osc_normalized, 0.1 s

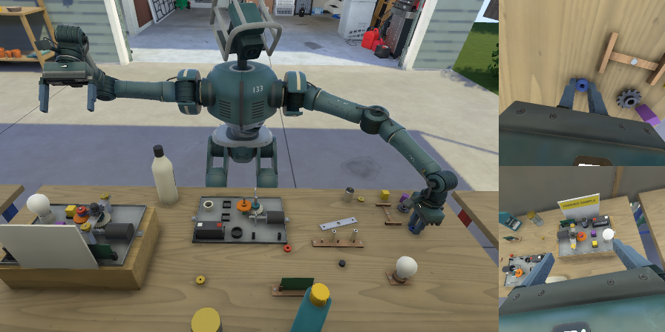R 426 -468 408, 72 7 -69, 10 -100 0, 110. L 497 606 12, 1 -1 -100, -100 -1 -1, 23. Base. Camera 1108 22 743, -79 1 -61, 0 100 2

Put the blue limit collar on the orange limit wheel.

[0.000, 0.000, 0.000, 0.000, 0.000, 0.000, -1.00, -0.004, -0.004, 0.069, 0.000, 0.000, 0.000, 0.65, 0.000, 0.000, 0.000]
